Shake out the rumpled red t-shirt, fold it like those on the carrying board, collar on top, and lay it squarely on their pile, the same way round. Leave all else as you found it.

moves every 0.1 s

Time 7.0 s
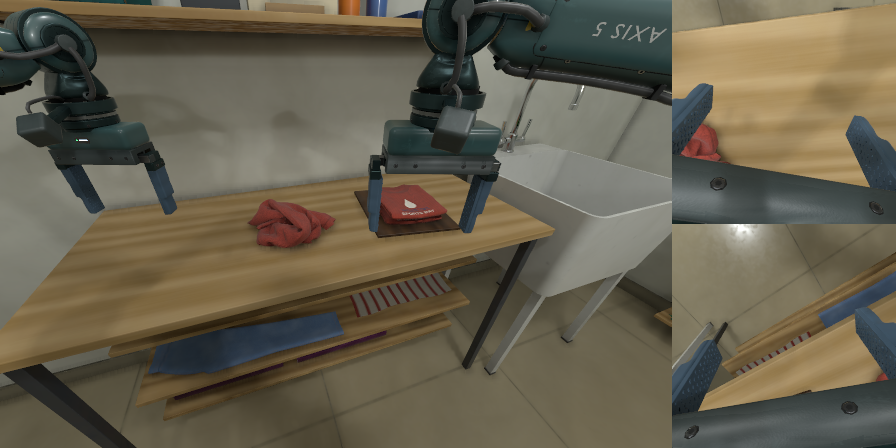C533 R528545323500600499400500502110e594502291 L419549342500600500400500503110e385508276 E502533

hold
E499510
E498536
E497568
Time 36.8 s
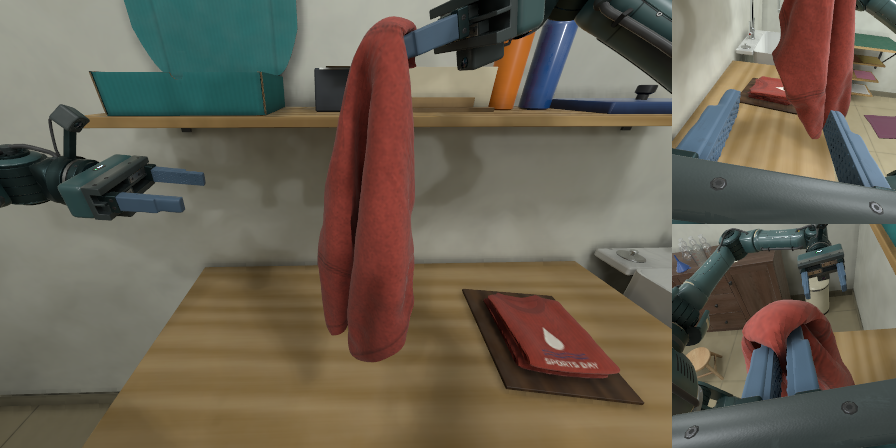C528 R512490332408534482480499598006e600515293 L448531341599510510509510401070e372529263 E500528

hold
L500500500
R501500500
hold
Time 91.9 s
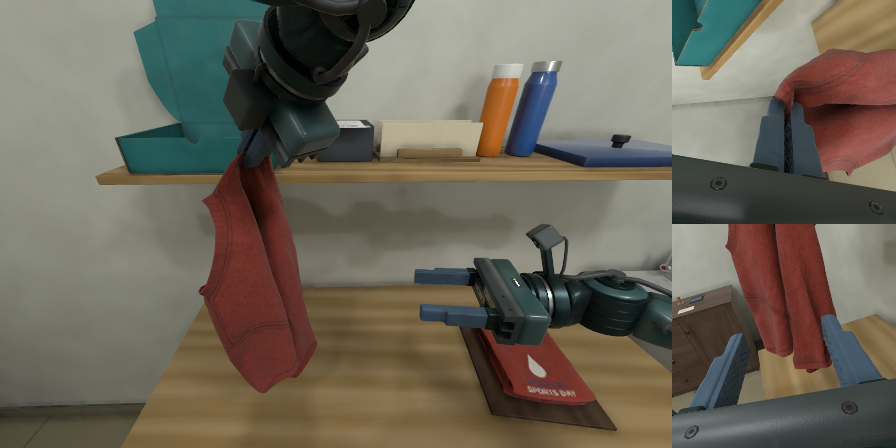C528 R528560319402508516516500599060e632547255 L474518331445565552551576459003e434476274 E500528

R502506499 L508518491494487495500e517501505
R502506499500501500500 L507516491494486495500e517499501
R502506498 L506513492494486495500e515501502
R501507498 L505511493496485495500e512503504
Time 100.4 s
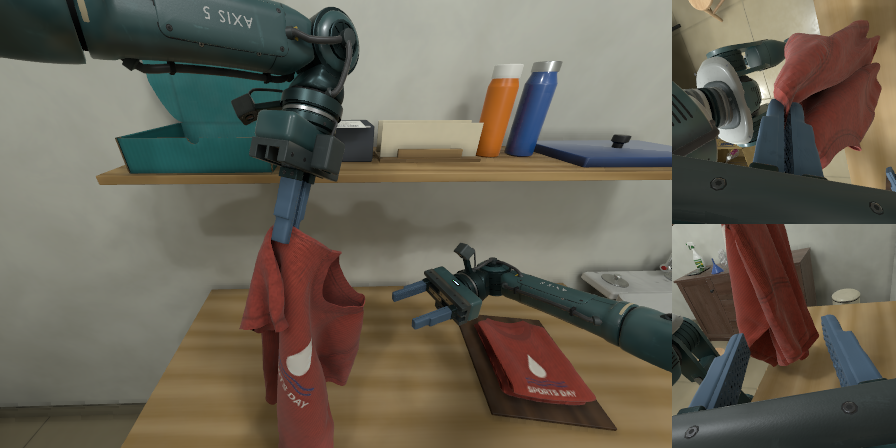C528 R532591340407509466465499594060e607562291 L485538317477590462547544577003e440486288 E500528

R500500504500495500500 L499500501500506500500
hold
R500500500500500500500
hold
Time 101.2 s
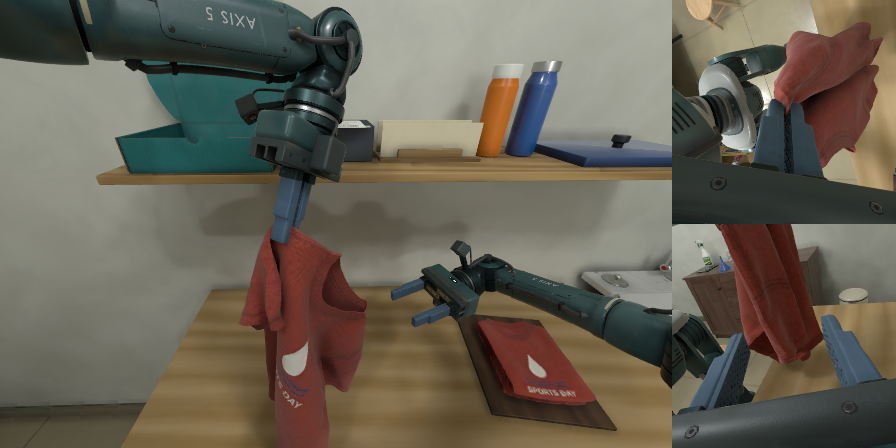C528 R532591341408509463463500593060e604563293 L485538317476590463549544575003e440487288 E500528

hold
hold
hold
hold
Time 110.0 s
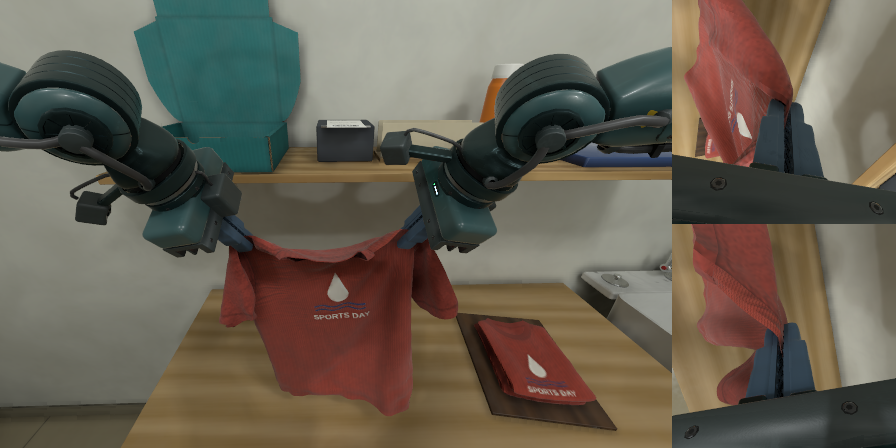C528 R524547332473584548497450587002e605492270 L469547330525584549498450587003e389495265 E500528

L500500501501500500500
hold
L500500500500500500500
hold
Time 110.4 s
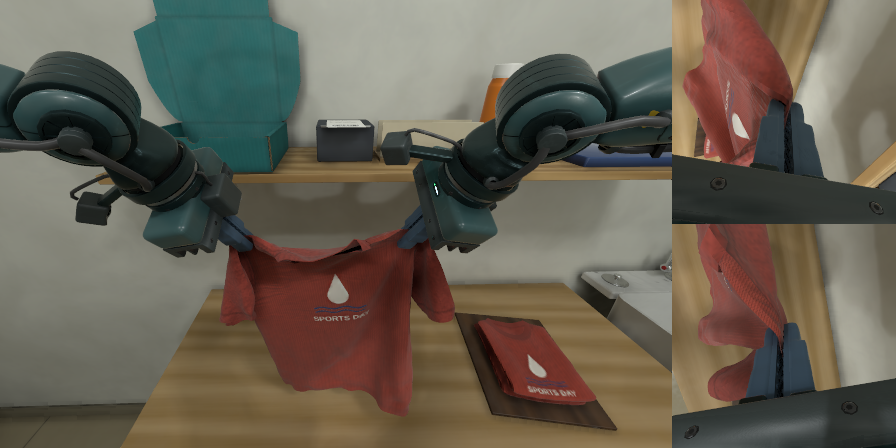C528 R525547332473583548497450586002e605492270 L469547330525583549497450586003e389496265 E500528

hold
hold
hold
hold
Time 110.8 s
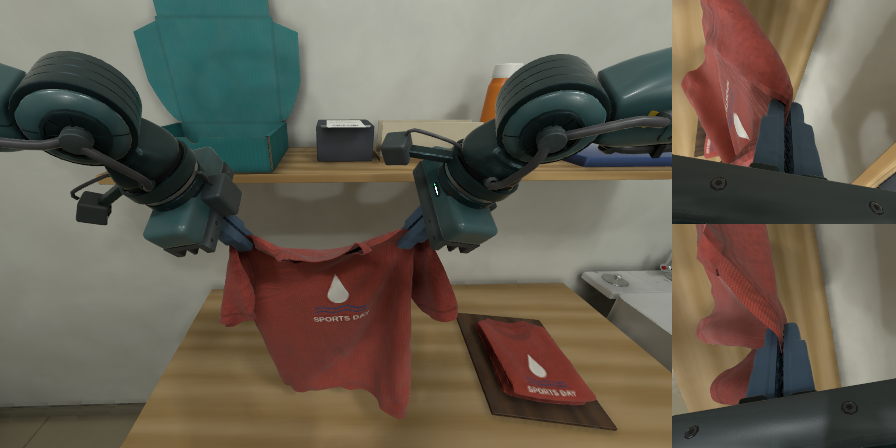C528 R525547332473583548497450586002e605492270 L469547330525584549498450586003e389495265 E500528

hold
E500501
E500514
E500532
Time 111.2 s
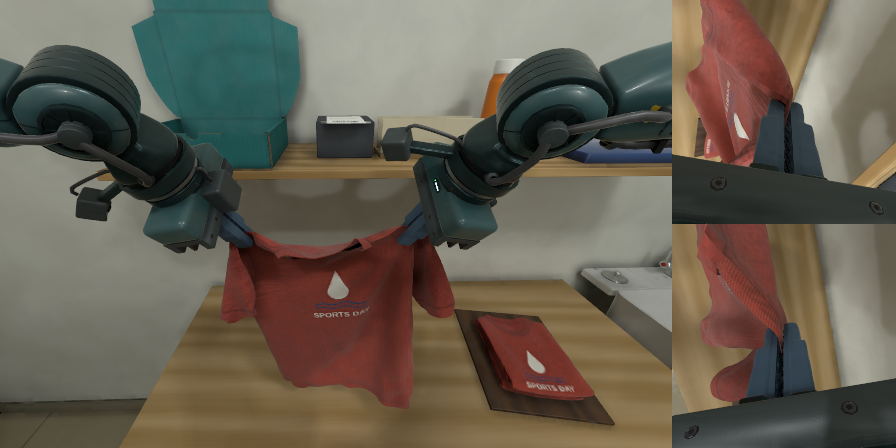C530 R525547332473583548497450586002e605491270 L469547330525584549498450587003e389495266 E500530

E500543
E500536
hold
hold
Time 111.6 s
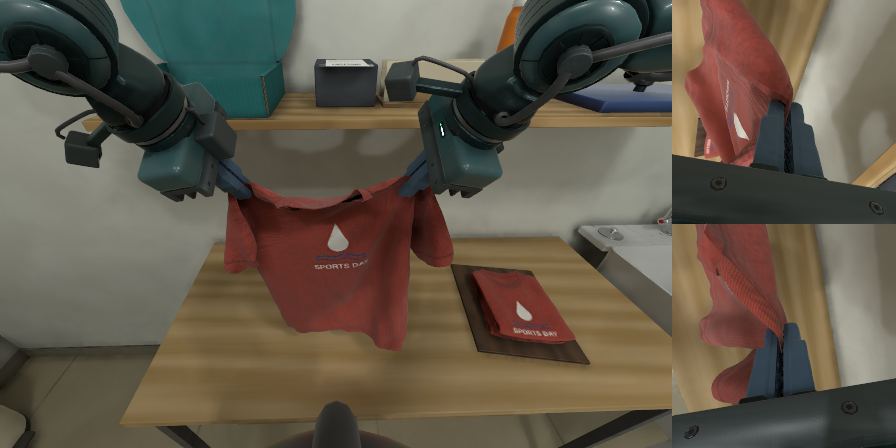C538 R525544333473583548497450586002e605489271 L469544332525584549498450587003e389492267 E500538

hold
hold
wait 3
R501497498497501498500 L498497497497499502500
R502494494495503496500 L497494493495498504500
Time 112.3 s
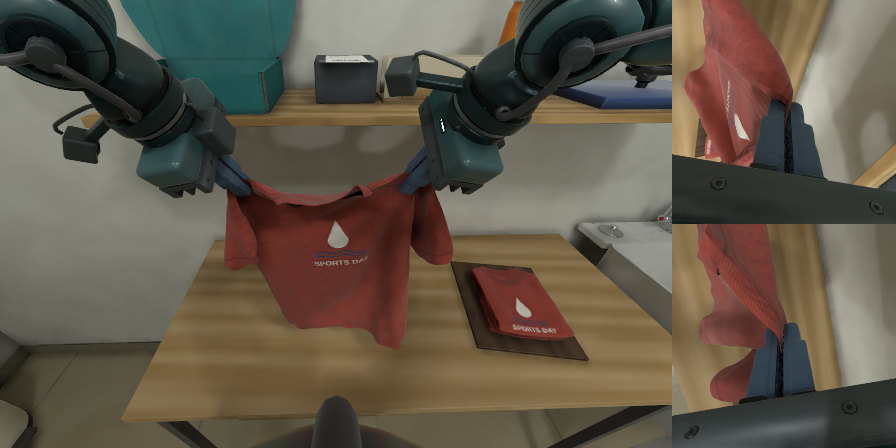C538 R525544333474585546497451587002e604488271 L468544331523585548498451587003e390492267 E500538

R503492492494503495500 L497491491494497505500
R503491491494502494500 L497491490493497505500
R503492492494502494500 L498492491493498505500
R503489496495502495500 L498489495495498504500
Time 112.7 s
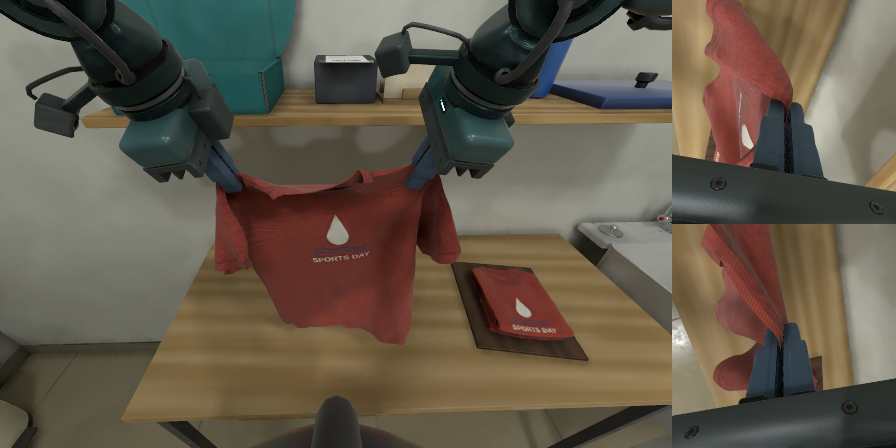C538 R526540329483590539497459591002e601485271 L467540328515590540497460592003e393488267 E500538

R501467511502502497500 L498467510502499503500
R500455520507501499500e491489495 L498455520507499501500
R500504495495500500500e499499501 L500504495495500500500
R501561465482500500500e507511510 L501561465481500500500
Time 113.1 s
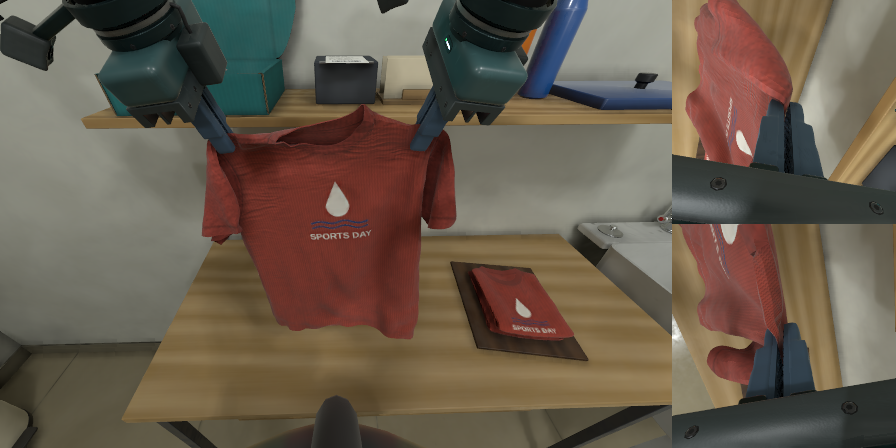C538 R526532332485591539497460592002e598483271 L467532330513591540497460592003e395486268 E500538

R502559468484500500500 L501559468484500500500
R501516489495500500500 L500516489495500500500
R500459512508500500500 L499459512508500500500
R499430520514500500500e493485484 L499430520515500500500e508484484
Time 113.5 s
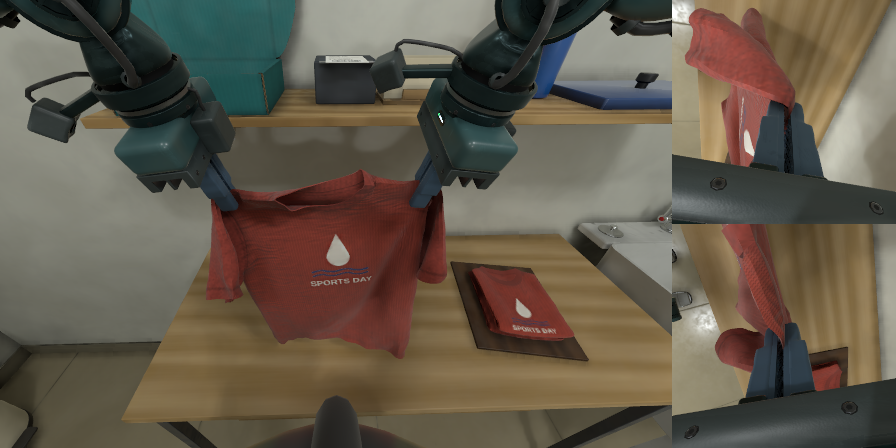C538 R527544324485595528497472596002e600485272 L467544322513595528497472596003e394488268 E500538

R500484489500500500500e500495490 L501484489501500500500e500494490
R501553456484500499500e508509503 L502553456484500500500e492510502
R502558462484500499500e508512507 L501558463483500500500e492512506
R501523484492500500500e504505504 L499523483e496505503
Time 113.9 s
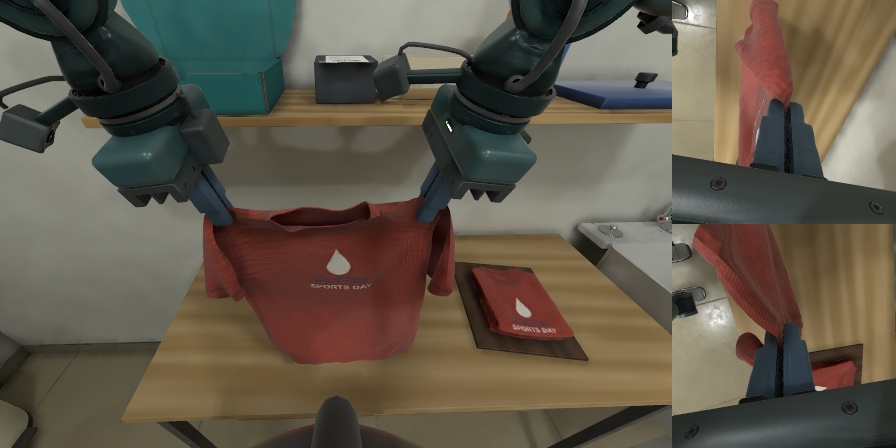C538 R527546316486597522497477597002e601485271 L467546314513597522497478598003e393488266 E500538

R500498487496500500500e502499498 L500498487497500500500e498500497
R501491480496500500500e503498493 L500491480496500500500e498498493
R501488478496500500500 L501489479495500500500
R501489482495500500500 L501489482495500500500
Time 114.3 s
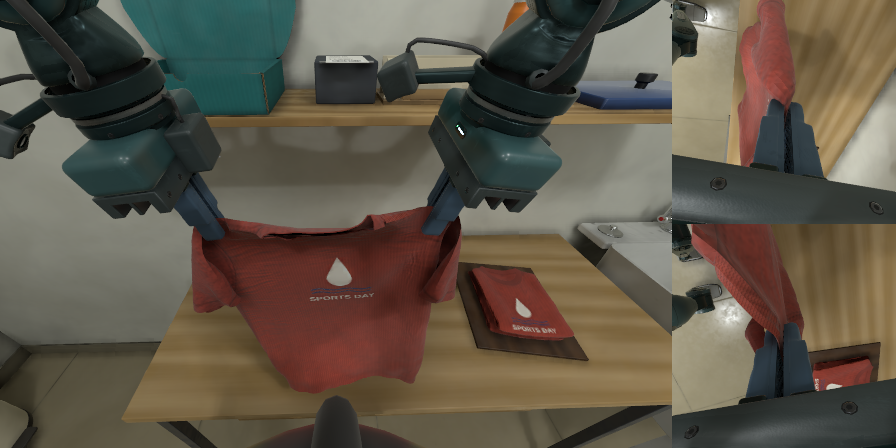C538 R527543309485598517498483599002e603485269 L467543307513598517497483599003e392488265 E500538

R500494487 L500493487
R500498493e502503501 L500498492
R500500496e502503502
hold
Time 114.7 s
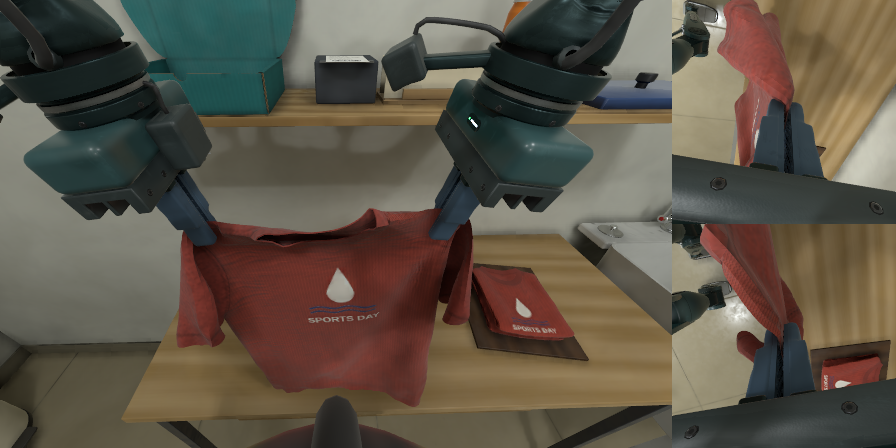C538 R527542305486598514497486599002e604485268 L468542303513598514497486599003e391487263 E500538

hold
hold
hold
hold
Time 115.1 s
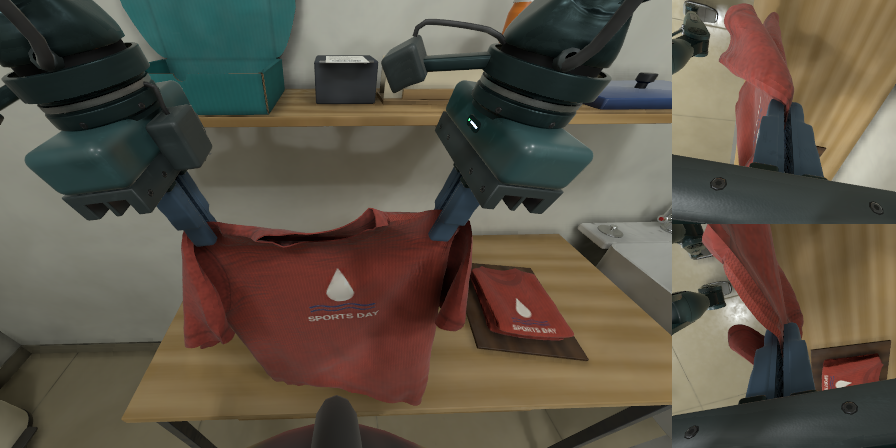C538 R527542305486598514497486599002e604485268 L468542303513598514497486599003e391487263 E500538

hold
hold
hold
hold
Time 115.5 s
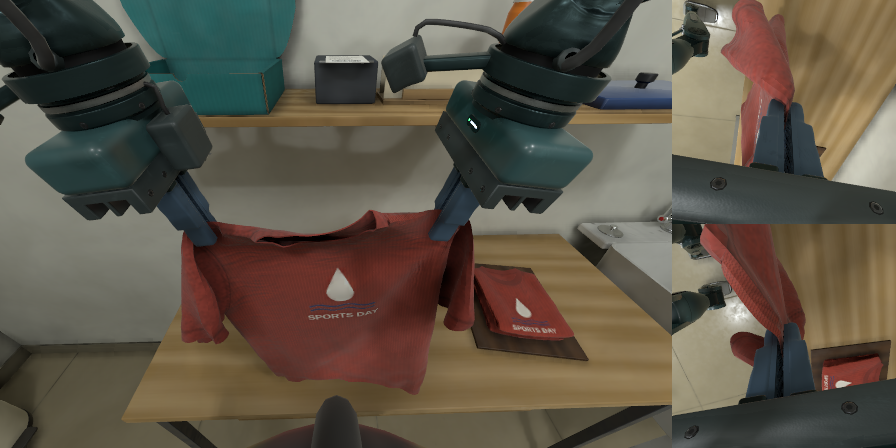C538 R527542305486598514497486599002e604485268 L468542303513598514497486599003e391487263 E500538

hold
hold
hold
hold
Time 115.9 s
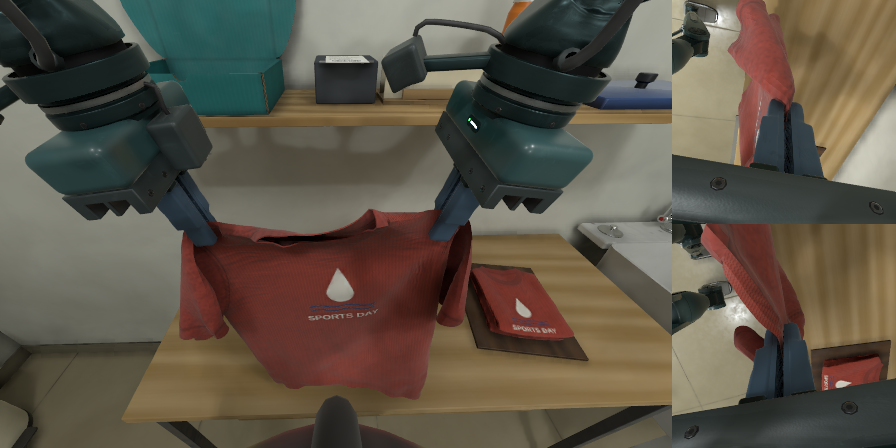C538 R527542305486598514497486599002e604485268 L468542303513598514497486599003e391487263 E500538

hold
hold
hold
hold
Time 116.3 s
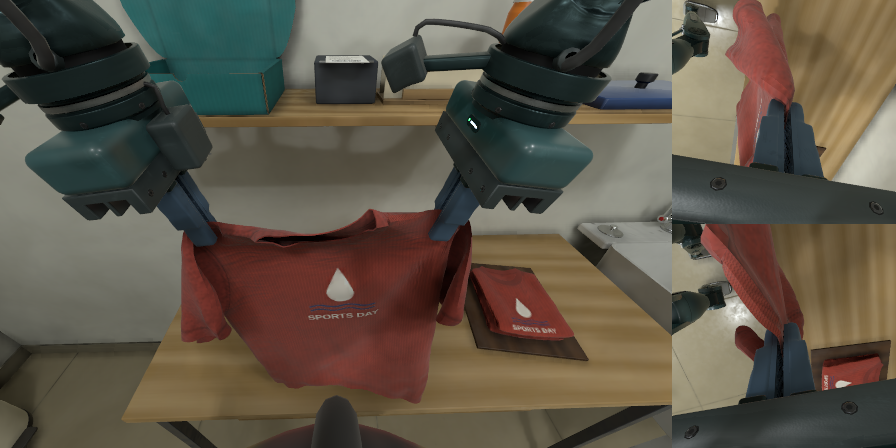C538 R527542305486598514497486599002e604485268 L468542303513598514497486599003e391487263 E500538

hold
hold
hold
hold
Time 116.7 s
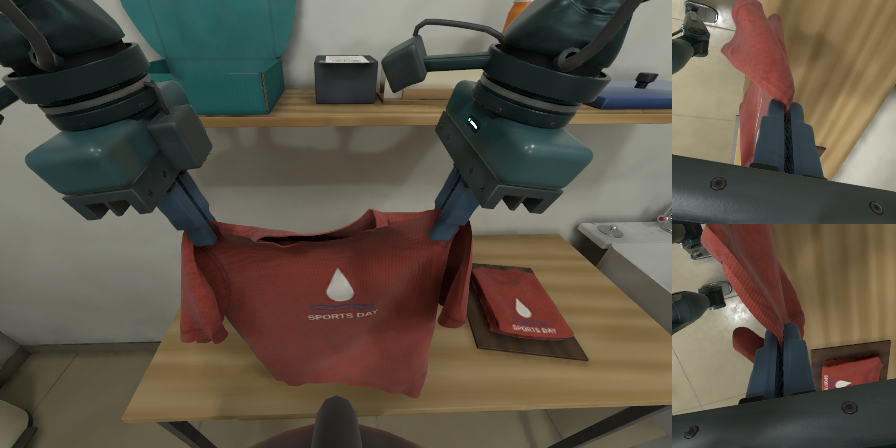C538 R527542305486598514497486599002e604485268 L468542303513598514497486599003e391487263 E500538

hold
hold
hold
hold
hold
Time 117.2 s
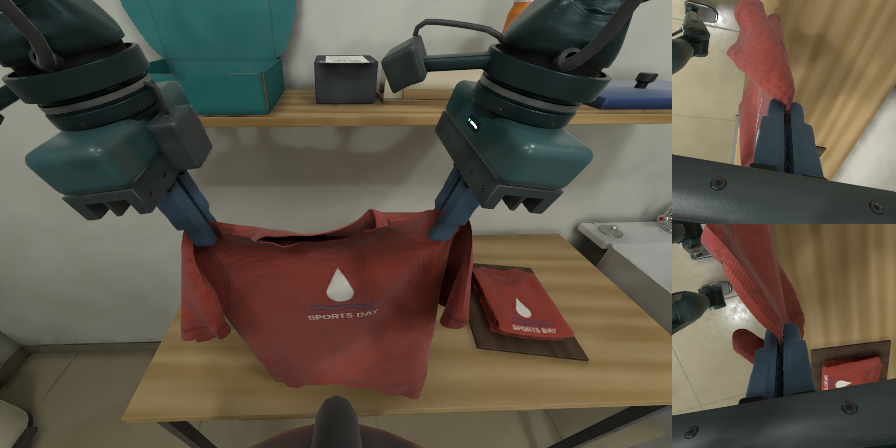C538 R527542305486598514497486599002e604485268 L468542303513598514497486599003e391487263 E500538

hold
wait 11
R500499500 L500499500
Re499504500 Le500504499
Re499507499 Le501507498
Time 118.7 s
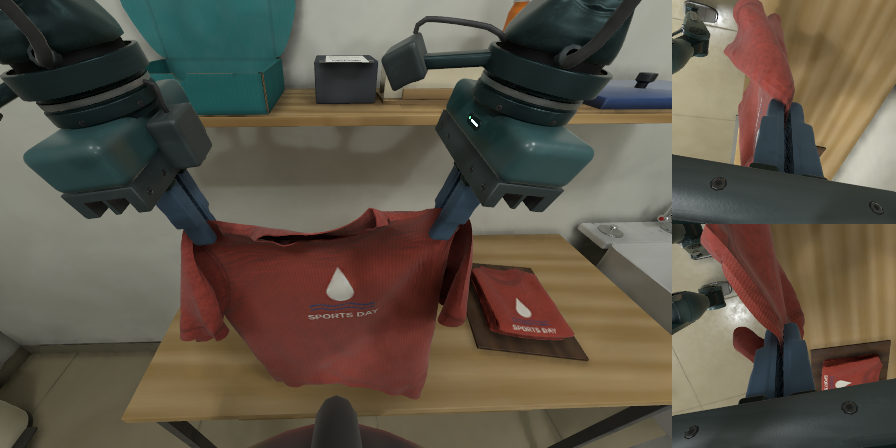C538 R527541305486598514497486599002e604485268 L468541303513598514497486599003e391487263 E500538

Re499509498 Le501508497
R500499500e498509498 L500499500e501509497
Re498511497 Le501511497
Re498513497 Le502513497
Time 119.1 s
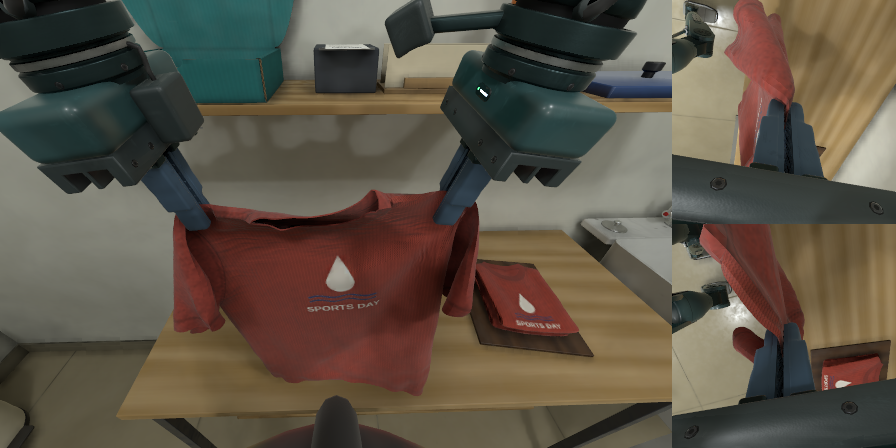C538 R527536305486598514497486599002e603484267 L467536303513598514497486599003e392486262 E500538

Re497514497 Le503514497
Re496515497 L500499500e503515497
Re496516497 Le504516497
Re496516497 Le504516497
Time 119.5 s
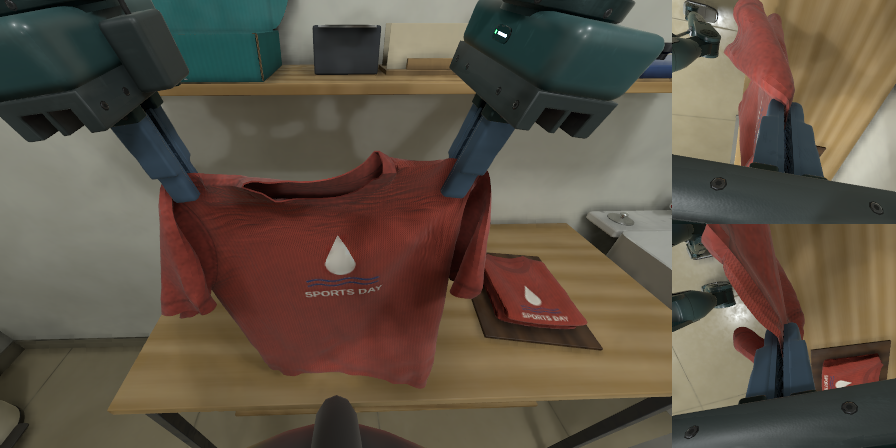C538 R527528305486598514497486599002e602483266 L468527303513598514497486599003e393484261 E500538

Re495516497 Le504516497
Re495516498 Le504516497
Re495516498 L499499500e505516498
Re494516498 Le505516498
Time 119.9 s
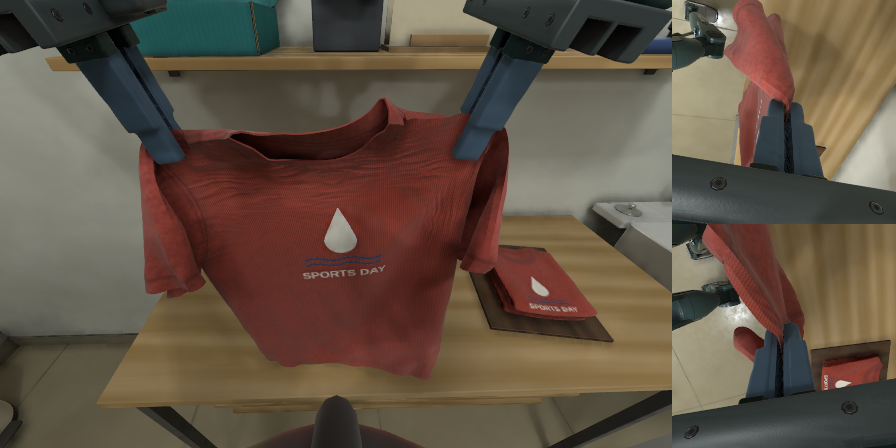C538 R527518305486598514497486599002e600481265 L467518303513598514497486599003e395482260 E500538

Re494516498 Le506516498
Re494516498 L500500499e506515498
Re493516498 L500501499e506516499
Re493514499 Le506514499
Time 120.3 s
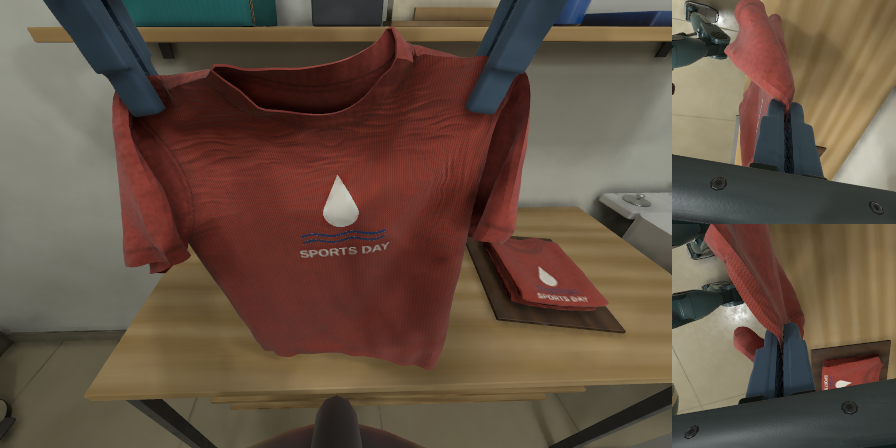C538 R527509305485598513497486599002e598478264 L467509303513598514497486599003e398480259 E500538

Re494512499 Le506511499
R500501499e495510499 Le505509499
R500501499e496508499 Le504508500
Re497506500 L500501500
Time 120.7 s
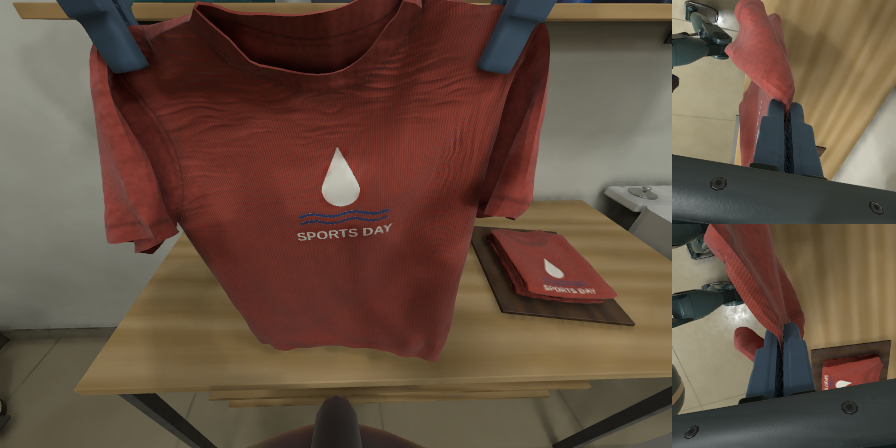C538 R527503305486598514497486599002e596477263 L467503303513598514497486599003e400478259 E500538

hold
hold
hold
hold
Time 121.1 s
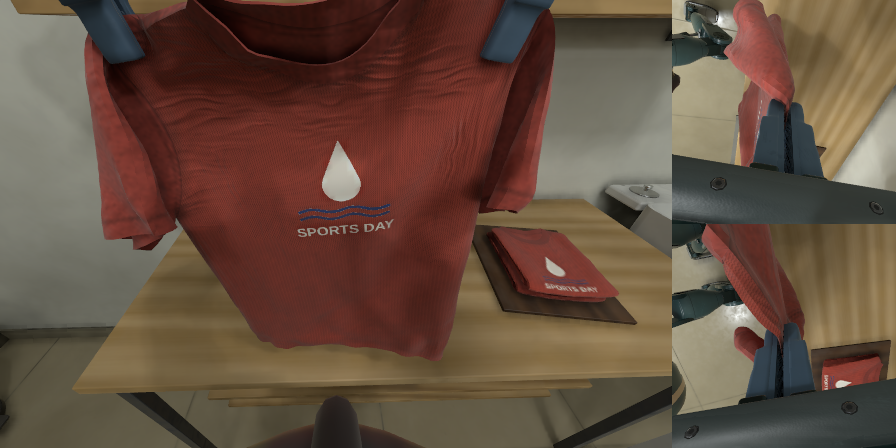C538 R527502305486598514497486599002e595477263 L467502303513598514497486599003e400478259 E500538

hold
hold
hold
hold
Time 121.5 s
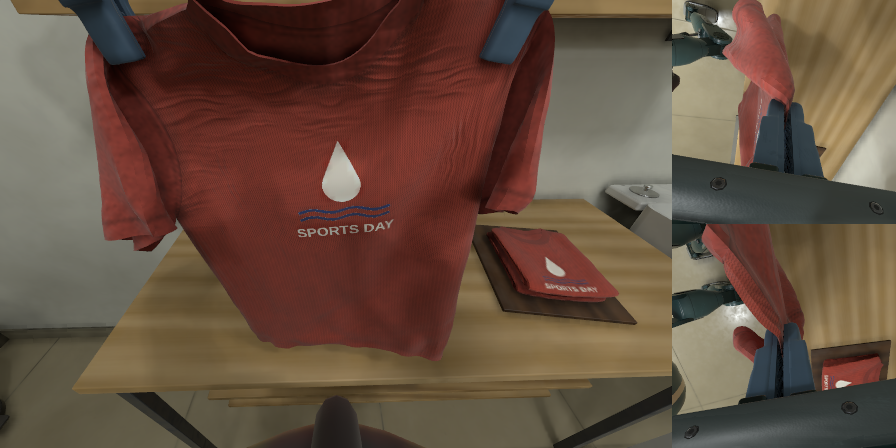C538 R527502305486598514497486599002e595477263 L467502303513598514497486599003e400478259 E500538

hold
hold
hold
hold
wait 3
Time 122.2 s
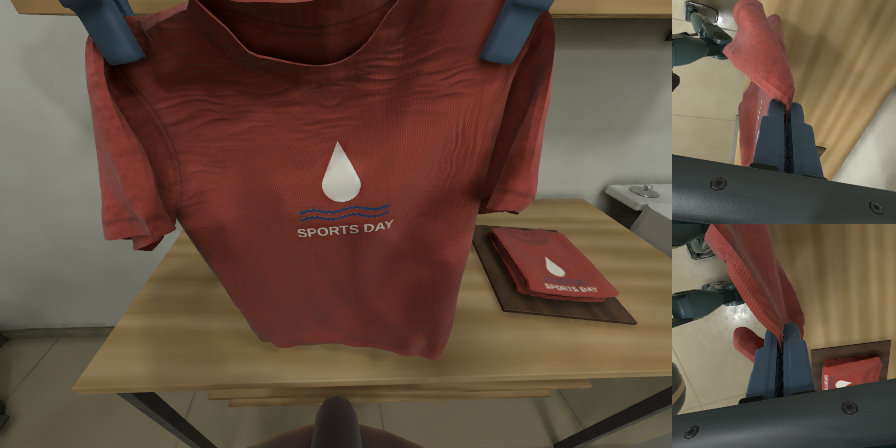C538 R527502305486598514497486599002e595477263 L467502303513598514497486599003e400478259 E500538

R498506560520495502500e499508513 L499506560520505499500
R497511618540489503500e501517526 L498511618540510498500
R498520634546488501500e506521529 L496519634546512501500
R498523618547489499500e509522526 L495523619547511504500
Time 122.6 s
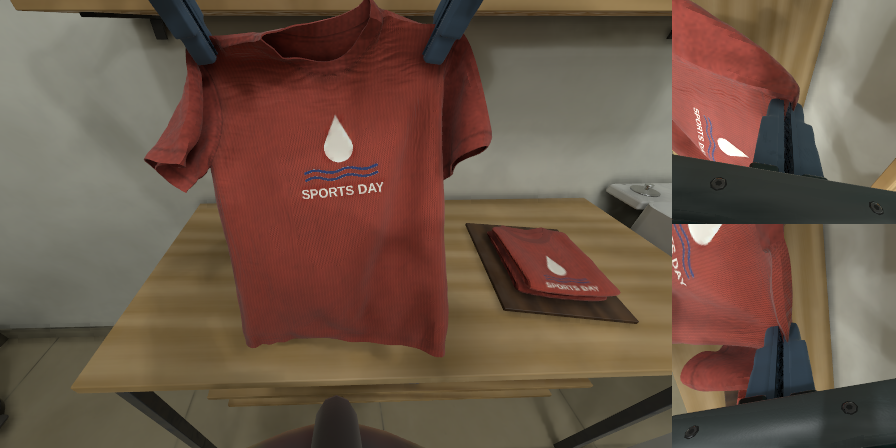C538 R526507343480583551488446583002e596481271 L467507341518583553507445583003e399483267 E500538

R498521585543490498500e509519518 L497522586542509505500
R498519554535492497500e506510508 L499519555535507505500e493511507
R498519534529494496500e504506504 L500519535529505505500e495507503
R498539515515495496500e504510509 L501538515515505505500e489521513
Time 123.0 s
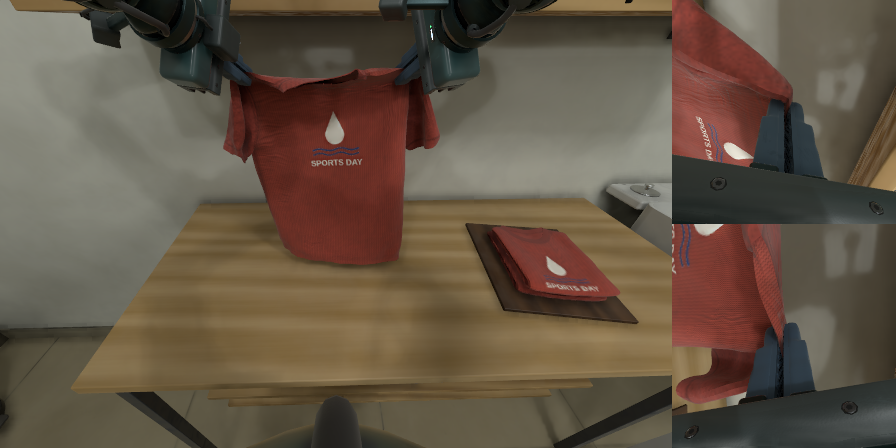C538 R526516370475547584477412542002e598487277 L466516369520547586520412544003e396489272 E500538

R499568498497496496500 L501567499498504504500e483539524
R500588479483498497500 L500587479484502502500e484537519
R502594459475499498500e514529516 L501593459475501500500
R503591446473500499500e515532515 L502591447472500499500e489529509
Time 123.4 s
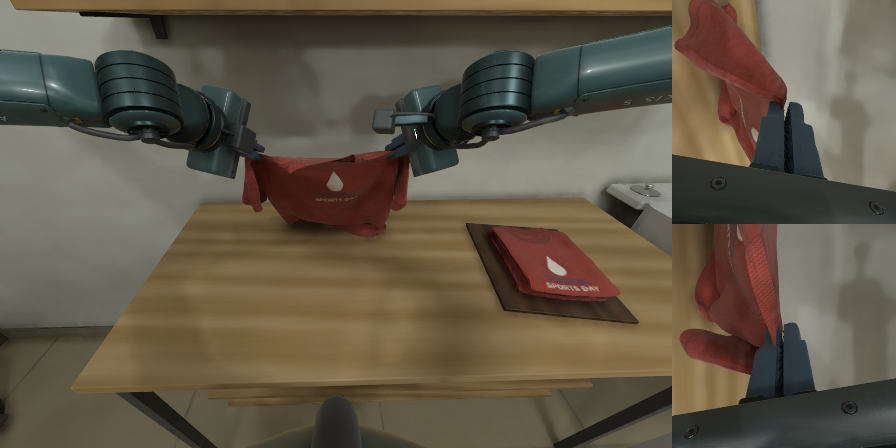C538 R526549362474563573471422556002e601496283 L466549360522562575525422557003e390502280 E500538

R503586445474500500500e509527513 L502587446474500499500e490530510
R501575447476500499500e507525512 L501576446477500500500e492529509
R501562446479500499500e508527511 L501561446479500500500e493527506
R502550447482500499500 L502549447482500500500e494522504
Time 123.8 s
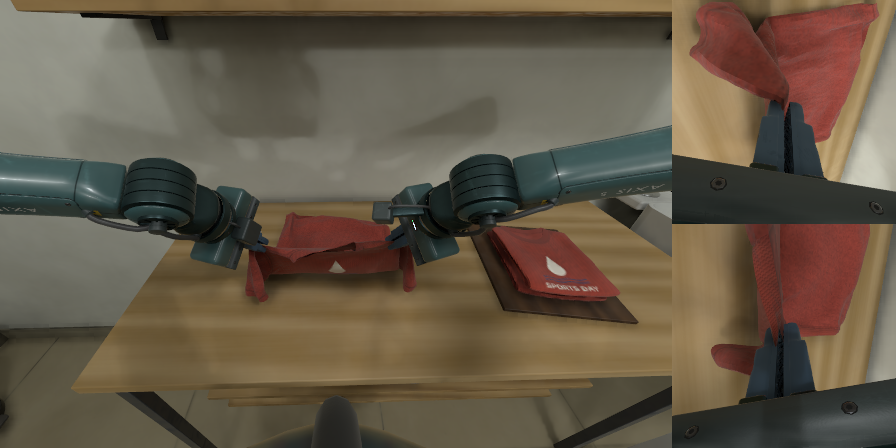C538 R526579342475582550471444577002e606508288 L467579340523582552525443579003e386515283 E500538

R502540451484500500500 L502540451485500499500e496515502
R501533454486500500500 L501533454487500500500e495518502
R501527457489500499500e504514503 L501527458488500500500e494520502
R501516471493500499500e504513502 L501517471492500500500
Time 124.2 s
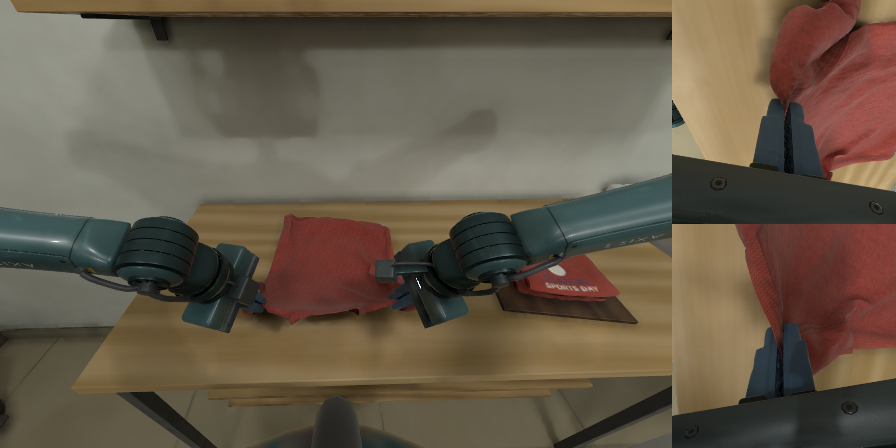C538 R527597319475592530471463588002e607514290 L467597317523592531524463590003e384523284 E500538

R500506487
L500501498
R500500501
hold
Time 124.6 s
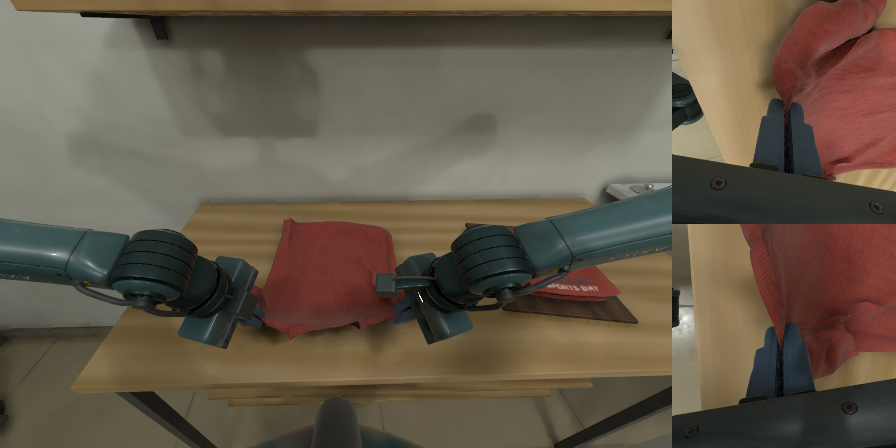C538 R527598315475593528470466589002e608515290 L467598314523593529524466591003e384524284 E500538

hold
R500500500
hold
hold
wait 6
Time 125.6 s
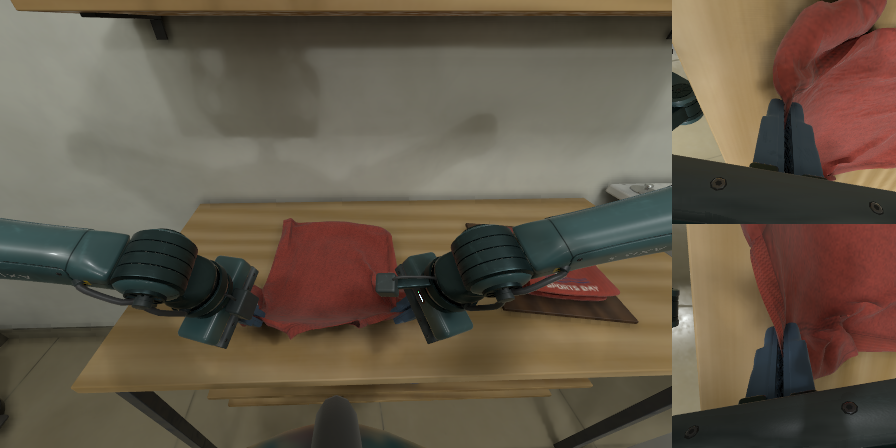C538 R527598315475593528471466589002e608515290 L467598314523593529524466591003e384524284 E500538

R500506488497501500500 L501506488497499499500
R500511477493502501500 L501512477494498499500
R500516474492503501500 L500516473493497499500e497516500
R501519475492504501500 L500518476492497499500e496520500
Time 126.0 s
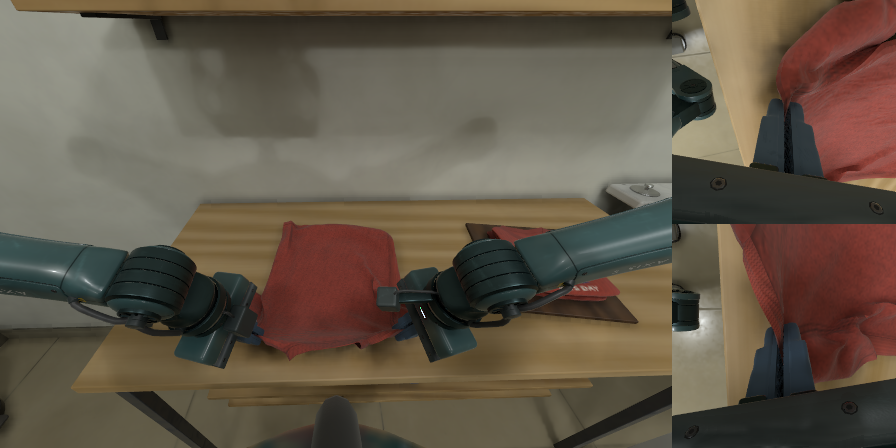C538 R527601309475594523473471592002e608518291 L468601307524594524522471593003e383527284 E500538

R501520479492504501500e501517505 L500520480492496499500e498518500
R500518484493504501500e504522504 L501519485494496499500e499524499
R500516490496504501500e502520503 L501517490497497499500e496531498
R500514495 L499514495498497500500e496530495
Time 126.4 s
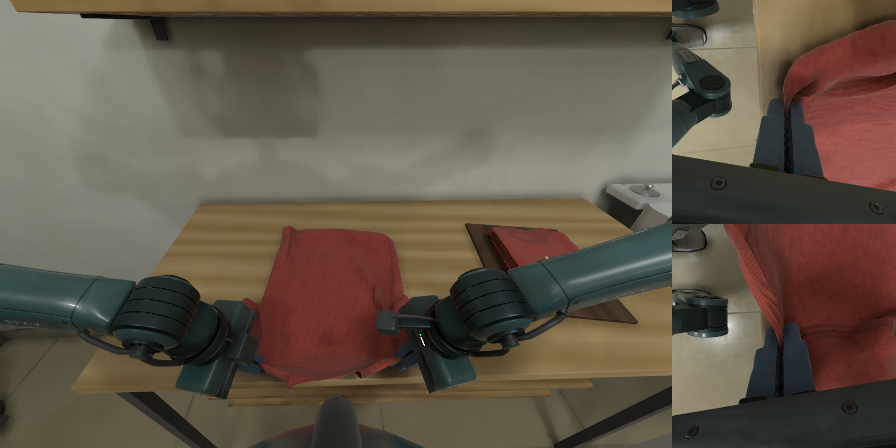C538 R527610301475596514479480596002e609526293 L468610299524596516516480597003e382538284 E500538

R500510498500501500500 L499510498e498519497
R500506500 L500506499
R501504500 L500503500
hold
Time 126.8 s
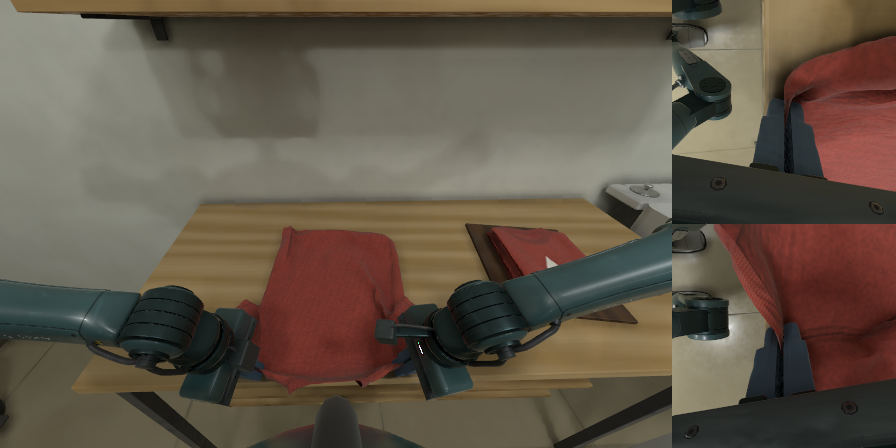C538 R527613300475596515480480596002e608528294 L468613299524596516514481597003e381544283 E500538

R500500500
hold
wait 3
R501500499498500499510 L500500500499500501506
R501500499497500497515 L500500499498500502514
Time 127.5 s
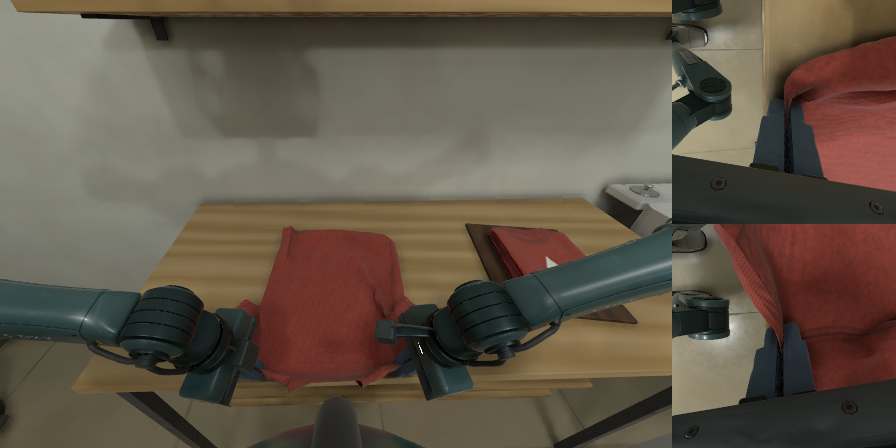C538 R527613300475596514480480596002e608528294 L468613299524596515514481597003e382543283 E500538

R500500499497499497500 L500501498498501502500
R500500498497499497513 L499500498498501502513
R501500498497499497500 L499500498497501503500
R501499498497500498504 L499499498497501503504
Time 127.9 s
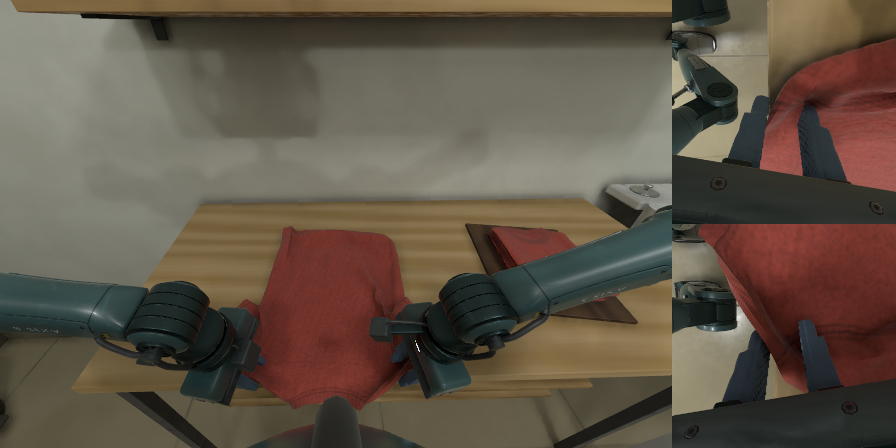C538 R528613300480598509478487597026e606526296 L468614298520597511516485598026e383543285 E500538

R501496497496502498500 L499496497496502502500
R502492496494503498500 L498492496495504501500
R503487495493503499500 L497487495494505501500
R504484495492504499505 L496484494494505501506
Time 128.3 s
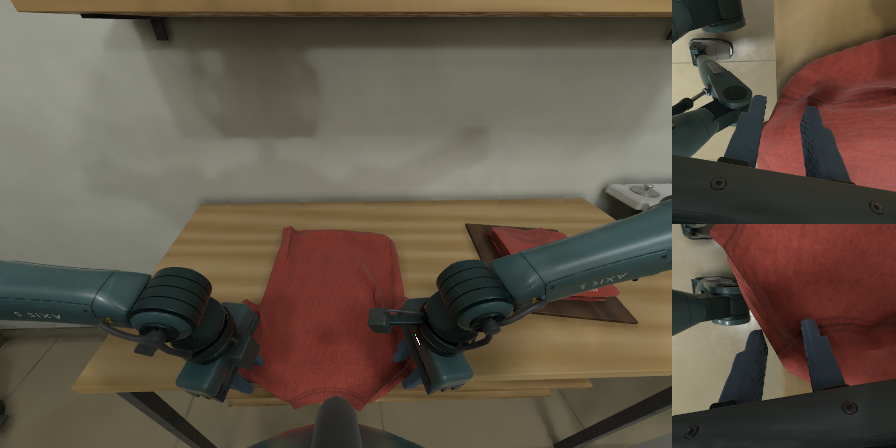C538 R528611298483598503481494598029e606524295 L467611296518598505521491597029e383540286 E500538

R505482495492504499500 L496482495494506501500
R506482497493505499500 L494482496494506501500
R508483500495509499500 L493483499497506501500
R509484504497513499503 L492485502500507501500
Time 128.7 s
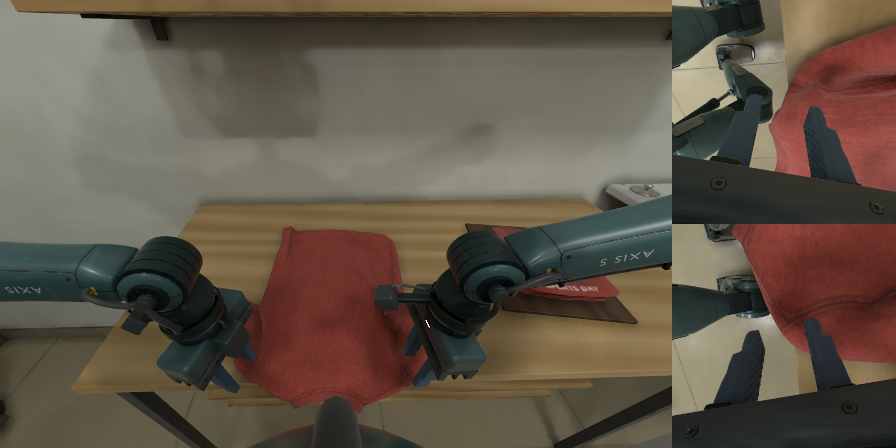C538 R531602297484598494490505599034e609521291 L464603295517598495530500595035e381537283 E500538

R512484507498515499500 L490484506502509500500
R514484511499515499500 L487483510502509500504
R517483514499515499500e511493483 L484483513502508500500
R519483516498515499504 L482483515502508500500e491492485
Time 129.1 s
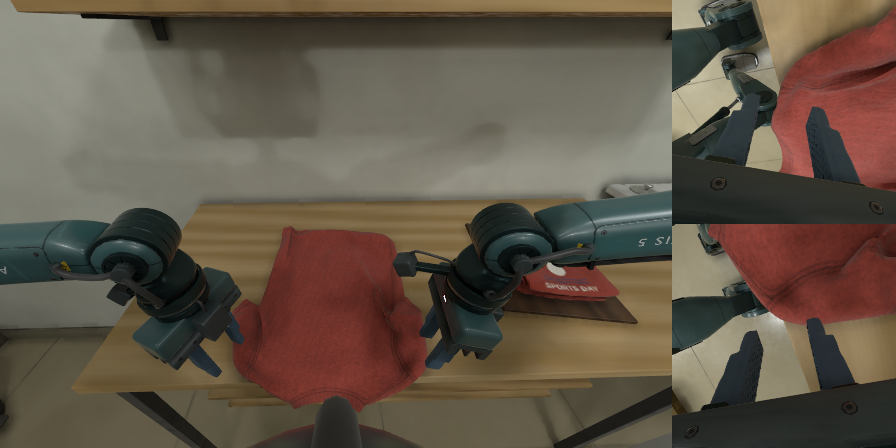C538 R537595301484599495512507599037e615518284 L459595299516599496541497591039e378534278 E500538

R521482519498516499500 L481482516502509500500e493491486
R521482520498515499500 L481482518502509501503
R522483521499515499500 L480483519502508501500
R523483522499515499500 L479483520502508500500
